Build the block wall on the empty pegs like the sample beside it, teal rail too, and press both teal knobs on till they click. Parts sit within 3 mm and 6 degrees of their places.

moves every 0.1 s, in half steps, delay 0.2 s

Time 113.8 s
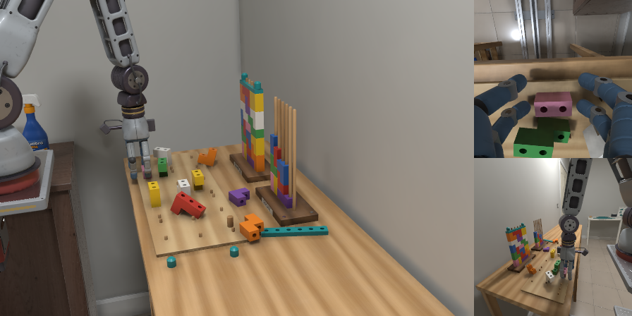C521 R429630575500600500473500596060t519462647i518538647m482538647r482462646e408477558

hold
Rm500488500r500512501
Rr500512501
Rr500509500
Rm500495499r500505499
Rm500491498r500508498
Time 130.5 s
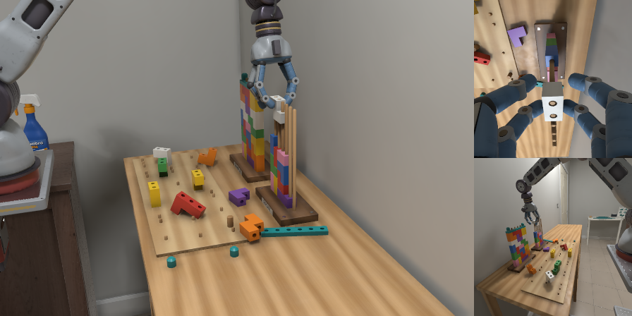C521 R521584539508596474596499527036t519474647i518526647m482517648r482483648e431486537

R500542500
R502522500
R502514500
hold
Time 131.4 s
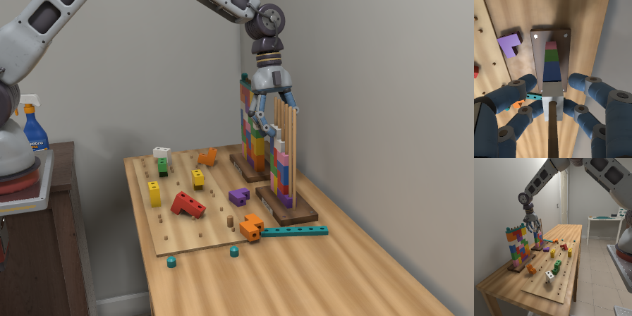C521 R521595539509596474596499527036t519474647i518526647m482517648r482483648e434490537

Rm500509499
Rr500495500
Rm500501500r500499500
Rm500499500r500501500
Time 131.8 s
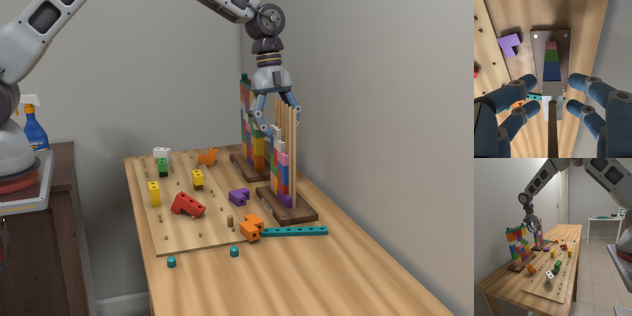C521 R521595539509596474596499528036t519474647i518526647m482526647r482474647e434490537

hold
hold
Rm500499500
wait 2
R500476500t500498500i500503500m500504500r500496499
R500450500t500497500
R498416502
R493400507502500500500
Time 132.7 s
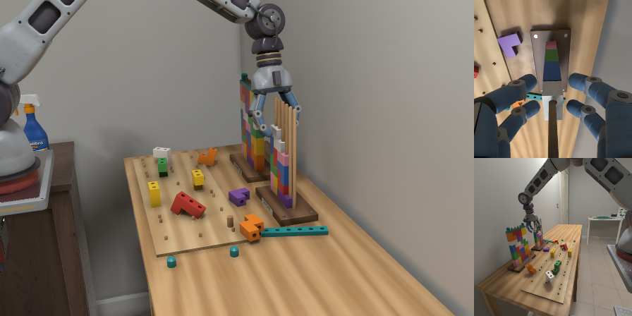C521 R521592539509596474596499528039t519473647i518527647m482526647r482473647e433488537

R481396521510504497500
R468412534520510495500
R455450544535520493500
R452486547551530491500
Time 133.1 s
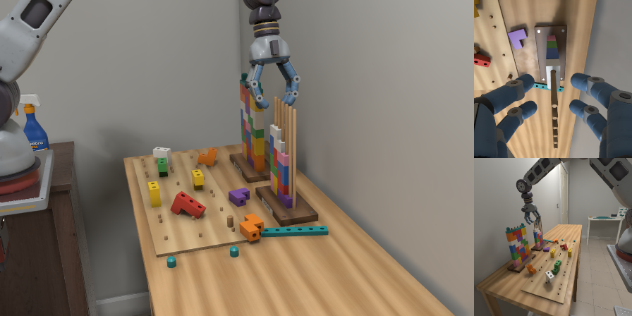C521 R519573542510597478597496526042t519471647i518529647m482529647r482471646e424480535

R453514542558540492500
R459526540558546494500
R464532535554550495500
R466534533552554497500
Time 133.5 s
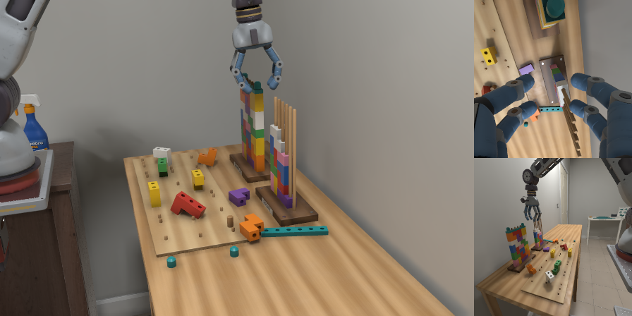C521 R509571553514598512599486496042t519471647i518529647m482529647r482471646e414473530

R468536532548556498500
R468536532544560500500
R468536532538562501500
R466536533535564504500
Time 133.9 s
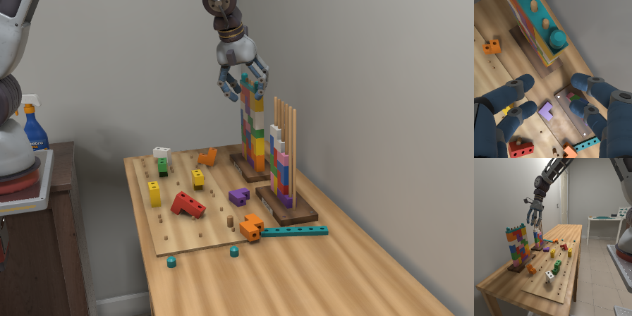C521 R502578560526590536589492455042t519471647i518529647m482529647r482471646e408470527

R466538537529566504500
R463538541523568505500
R456548552510564503500
R446558562496558501500
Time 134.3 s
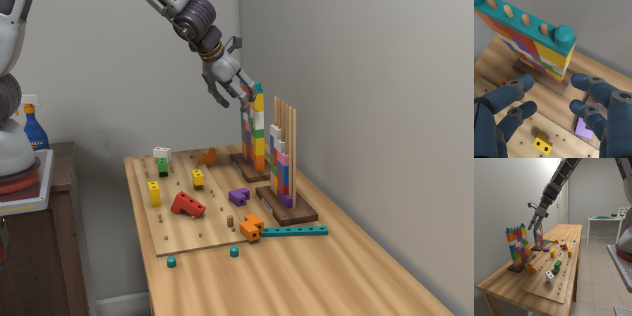C521 R497584566539583539565505424042t519471647i518529647m482529647r482471646e403468530

R439568571482550498500
R437570575473546497500
R437570577476552503500
R437570575485558508500
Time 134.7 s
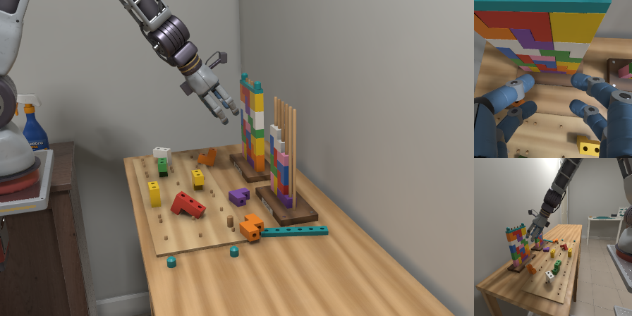C521 R486596578551584518531501405042t519471647i518529647m482529647r482471646e402469544

R435570573493548509500
R438568569495530507500
R449556555
R465540541500504500500
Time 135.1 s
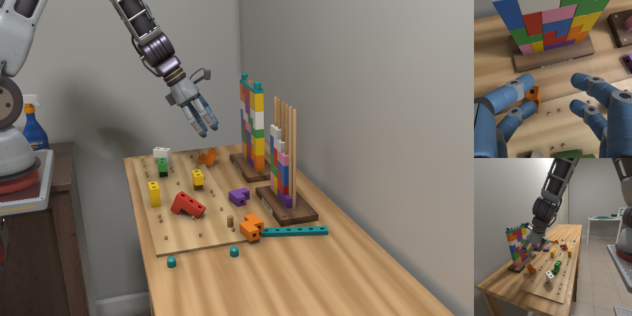C521 R473610592549587492498491400042t519471647i518529647m482529647r482471646e404477563

R482520520
hold
R500500500
hold
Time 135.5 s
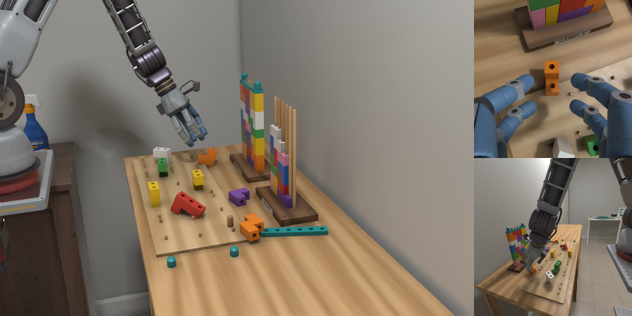C521 R467617599549587489494491401042t519471647i518529647m482529647r482471646e405481570

hold
R508512497499500504500t500503500i500497500m500497500r500503500
R515528494497500506500t500504499i500495499m500495499r500504500
R525544493t500502500i500499500m500498500r500501500
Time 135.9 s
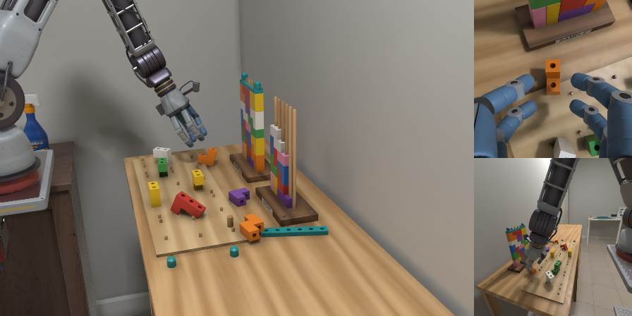C521 R467617598548587489495491401041t519472647i518528647m482528647r482471646e405481570

R527550492t500502500i500499500m500498500r500501500
R522542495t500500501m500501500
R512526496t499500500
R506510497t500499500
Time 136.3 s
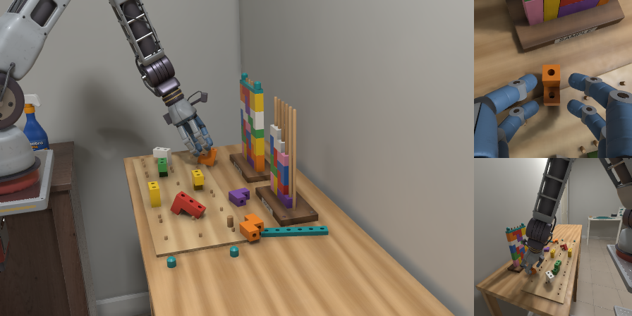C521 R472626597546588488495489401036t519474647i518526646m482525647r482474646e412487573

hold
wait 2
Rt500504500i500497500m500497500r500503500
Rt500506500i500496500m500495500r500504500
Ri500496500r500504500
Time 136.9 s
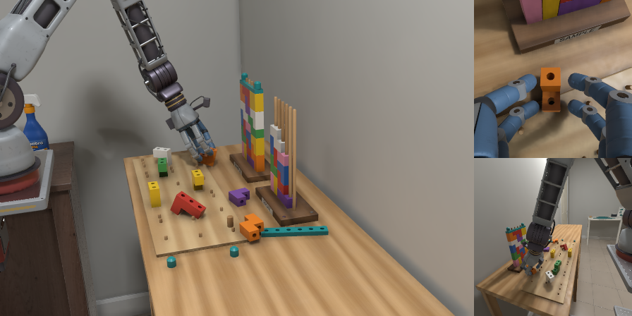C521 R473628597546588488495489401036t518474647i518526646m482526646r482474646e413488573

Rt500506499i500496500m500495500r500504500
Rt500506500i500496500m500495500r500504500
Rt500505500i500496500m500495500r500504500
Rt500502500i500495500m500495500r500504500
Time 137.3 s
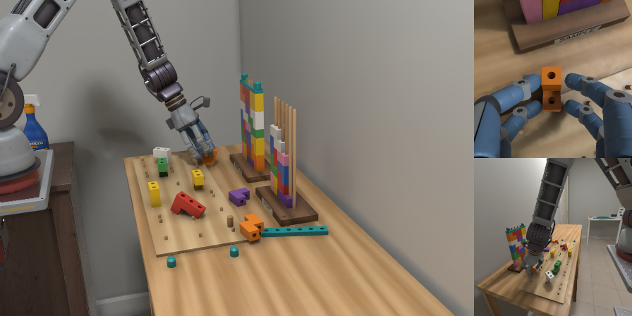C521 R473628597546588488495489401024t518481646i518521646m482520646r482479646e413488573

Rt500499500i500501500m500499500r500504500
Rt500504499i500495499m500496499r500504499
Rt500510497i500489496m500490496r500510497
Rt500513495i500483493m500483493r500515494
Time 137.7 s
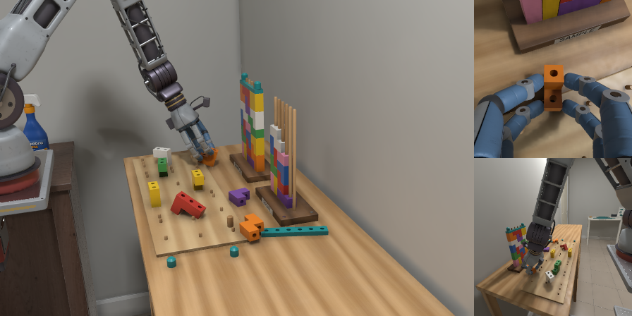C521 R473627597546588488495489401021t518483647i518520647m482518647r482482647e413488573

Ri500483493m500483493r500515494
R502488500
R504466497
R510436487506492501500
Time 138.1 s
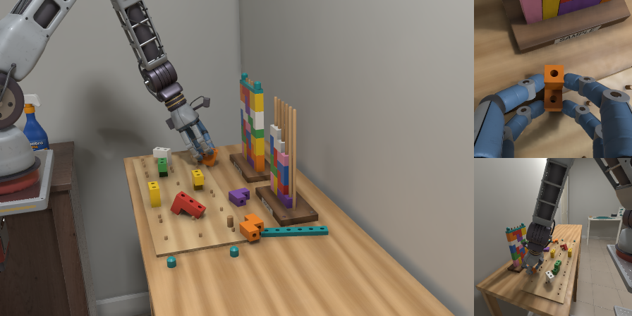C521 R473628597546588488495489401018t519485647i518519646m482517646r482483646e413488573

R520412469516476500500
R534398453528464498500
R539398444536462499500
R541404440538460499500
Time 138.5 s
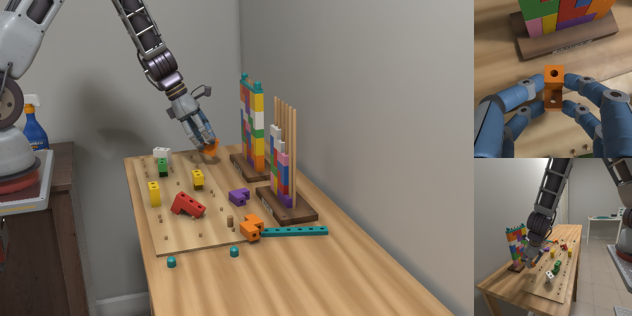C521 R475614593547588499505496400018t519485647i518519646m482517646r482483646e407477558

R539410442538460495500
R539416446535456489500
R538418451530446484500
R538422451524436481500
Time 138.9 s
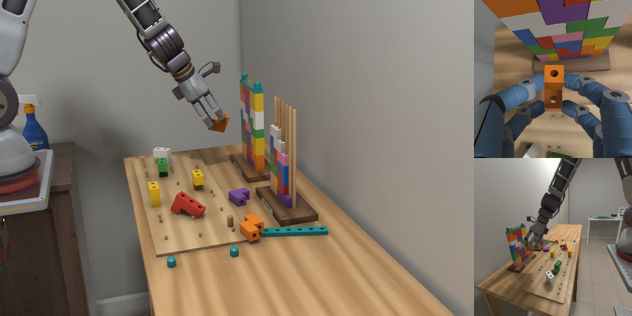C521 R484593582543582538536523410018t519485647i518519646m482517646r482483646e402468537

R536426451518432480500
R538432451513432478500
R538436451509432477500
R542442450507430477500
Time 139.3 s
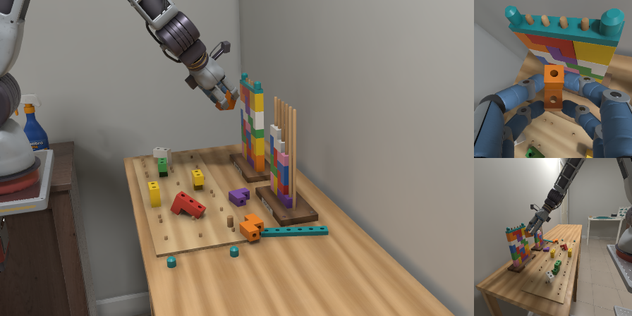C521 R491578573529570565574526438018t519485647i518519646m482517646r482483646e405468526

R544444448503430477500
R549450443501430478500
R552454439497432478500
R557462430495432478500
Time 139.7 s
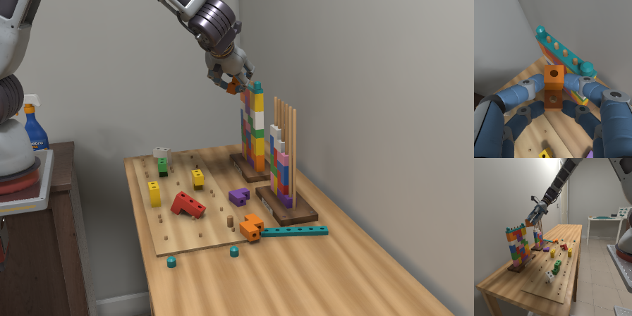C521 R498568564509565575596516476018t519485647i518519646m482517646r482483646e417474519

R562468421491438481500
R569476414492450485500
R573484412495472491500
R566496417
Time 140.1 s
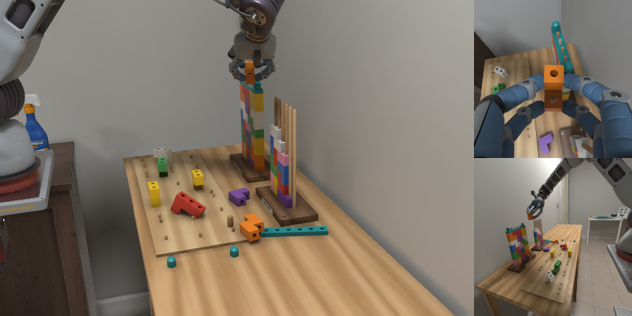C521 R511560547483570570597501523018t519485647i518519646m482517646r482483646e433487513

R547514441500498498500
R526526468
R511520491
R503506496500502500500
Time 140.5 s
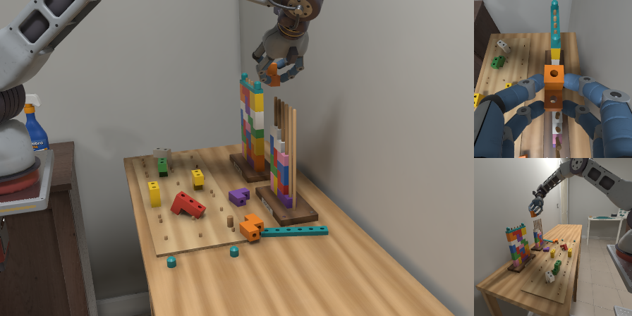C521 R521562535480571568596500528018t519485647i518519646m482517646r482483646e442498507

hold
hold
R500510498507498495500
R499518496513498490500
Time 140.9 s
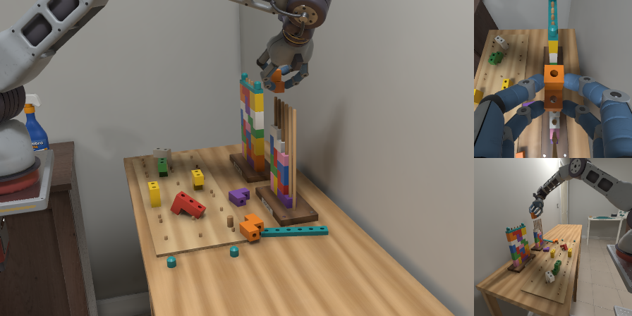C521 R522563534481571568596500528018t519485647i518519646m482517646r482483646e443498507

R501518494511498492500
R500510498506500497500
R500508500
R500506502
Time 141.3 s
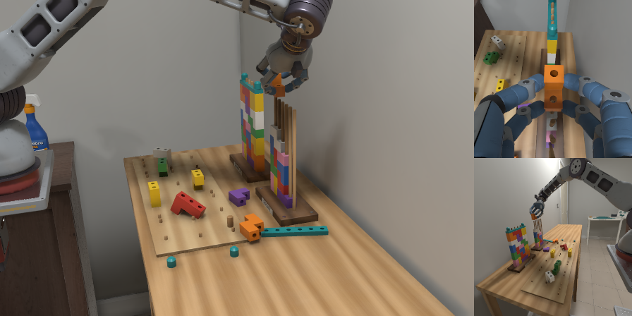C521 R522566534483567572596494528018t519485647i518519646m482517646r482483646e443499505

R500508500
R500516500
R500542500
R502566502
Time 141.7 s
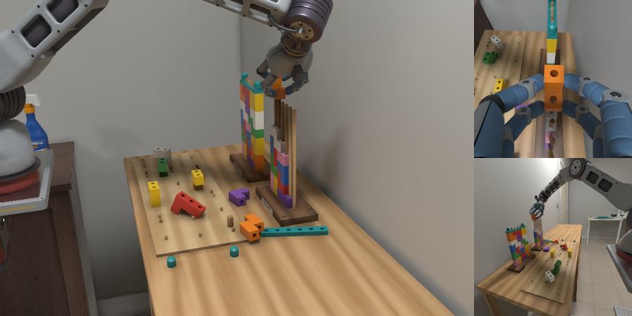C521 R522568534483567573596494528018t519485647i518519646m482517646r482483646e443499505

R500568500
R500552500
R500532500
R500522500
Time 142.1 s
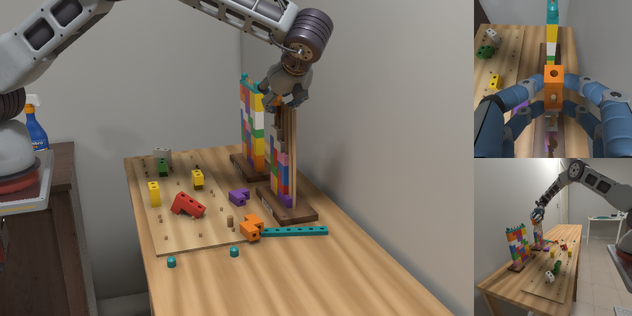C521 R522578534483566573596494528018t519485647i518519646m482517646r482483646e446503505

R500510500i500484494m500485494r500515493
hold
hold
hold
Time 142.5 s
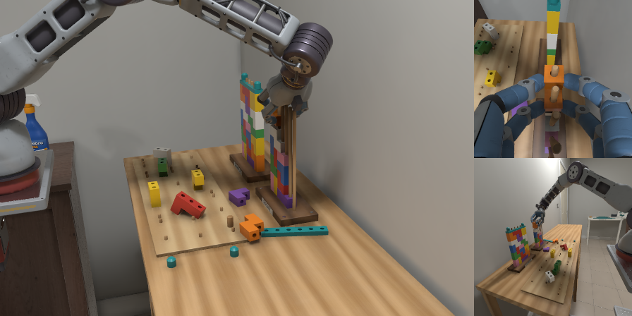C521 R522582534483566573596494528018t519485647i518519646m482517646r482483646e447504504

Rt500506498i500492498m500492498r500508498
Rt500500501i500499500m500500501r500500501
Rt500499500i500501500m500501500r500499500
hold
Rt500500499i500501499m500501499r500500499
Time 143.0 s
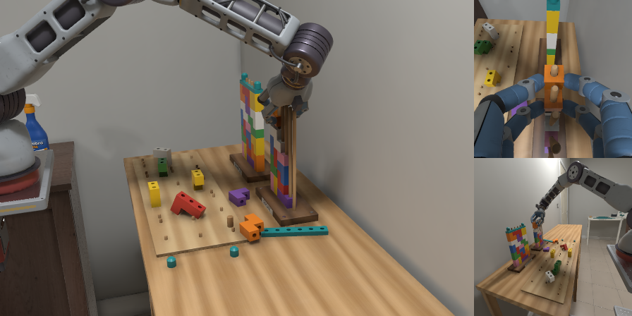C521 R522582534483567573596494528021t519483647i518520647m482518647r482481647e447504505

Rt500499499r500499499
Rt500495500i500505500m500505500r500495500
Rt500490500i500508500m500508500r500491500
Rt500490500i500509500m500509500r500490501
